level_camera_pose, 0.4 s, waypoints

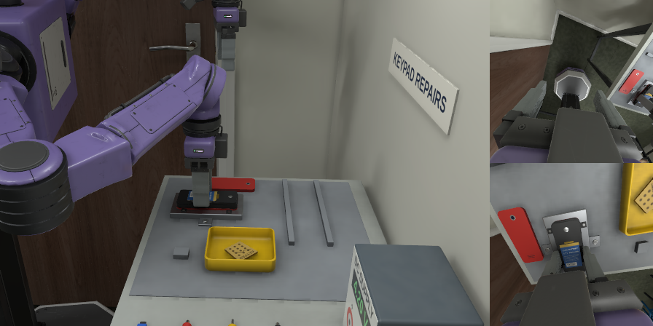R -70 446 775, 0 100 1, -2 1 -100, 44. L -40 286 1123, 0 100 0, 14 0 -99, 94. Camera 481, 1 44 90, 100 -2 0
R482611444500600501498501400044 L490571531500600500514500401094

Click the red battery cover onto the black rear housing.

R484607446
